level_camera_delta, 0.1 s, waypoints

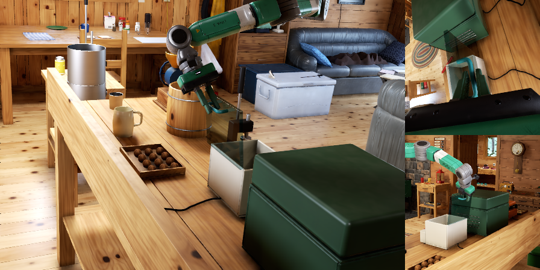R 65 427 1397, 51 78 -37, -84 37 -39, 16. Base. Camera 751, 3 34 94, 100 -8 0

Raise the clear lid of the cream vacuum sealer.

R499500500499499500510 B500500500
